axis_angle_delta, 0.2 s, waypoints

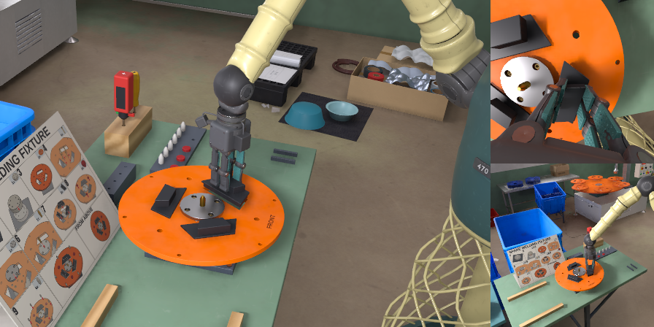R 709 -278 130, 0 0 -100, -94 -34 0, 29. Base. Camera 1308 813 911, -44 -74 -51, -88 46 9

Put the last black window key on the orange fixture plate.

position: 0.1 -0.1 -0.4; rotation: -0.03 1.00 0.01 1.0; gripper: 0.0
base: 0.0 0.0 0.0
